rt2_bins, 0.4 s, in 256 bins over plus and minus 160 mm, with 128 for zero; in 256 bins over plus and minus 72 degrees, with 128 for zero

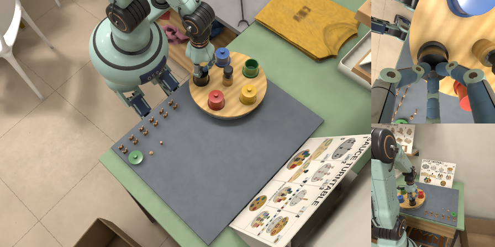R 273 41 137, 0 0 -100, 100 -6 0, 10, tips 0 -13 146, 11 7 146, -12 7 146. Base. Camera 797 -463 1171, -36 27 -89, 71 70 -7

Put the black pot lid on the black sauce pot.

0 128 128 128 128 128 128 212 128 114 132 144 138 134 113 136 133 128 128 128
